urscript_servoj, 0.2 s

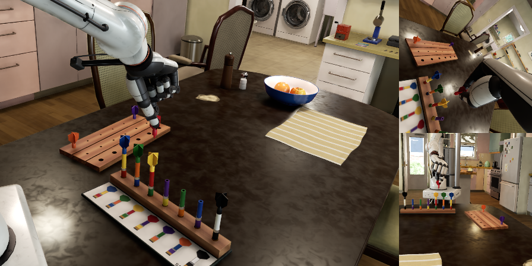R joints -9 -17 135 35 33 -92, 497 150 248, 27 -9 -96, 56 83 8, 0, tips 21 55 176, 23 78 178, 9 64 90, -14 60 80, -31 60 72. Torso joints 460. Camera 102 -638 659, 50 74 -45, 85 -51 11
servoj([-0.1637, -0.3030, 2.3562, 0.6039, 0.5809, -1.6117])
rq_move(255)
set_thumb([0.021, 0.055, 0.176])
set_index([0.023, 0.078, 0.178])
set_middle([0.009, 0.064, 0.090])
set_ring([-0.014, 0.060, 0.080])
set_little([-0.031, 0.060, 0.072])
set_torso([0.460])

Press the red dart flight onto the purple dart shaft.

servoj([0.0055, -0.2838, 2.3656, 0.6795, 0.7049, -1.8941])
set_thumb([0.027, 0.085, 0.164])
set_index([0.029, 0.048, 0.163])
set_middle([0.009, 0.064, 0.089])
set_ring([-0.014, 0.061, 0.079])
